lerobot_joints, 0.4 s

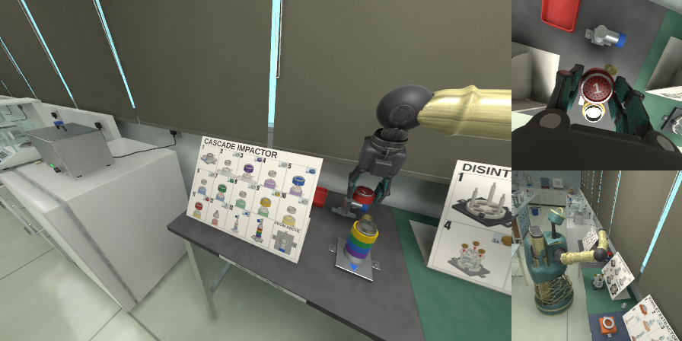R joints 146 55 58 125 -64 -86 80, 560 -238 177, 13 -4 -99, -33 -94 -1, 53. Torso joints 398. Base. Camera 140 11 471, 85 12 -51, 14 -99 0
{"j1.pos": 146.3, "j2.pos": 55.2, "j3.pos": 58.2, "j4.pos": 124.9, "j5.pos": -63.9, "j6.pos": -86.0, "j7.pos": 79.8, "grip.pos": 48, "t1.pos": 398.1, "forward.pos": 0.0, "left.pos": 0.0, "turn_left.pos": 0.0}

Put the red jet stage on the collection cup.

{"j1.pos": 151.2, "j2.pos": 57.9, "j3.pos": 59.5, "j4.pos": 132.7, "j5.pos": -59.5, "j6.pos": -87.8, "j7.pos": 85.0, "grip.pos": 41, "t1.pos": 398.4, "forward.pos": 0.1, "left.pos": 0.0, "turn_left.pos": 0.0}
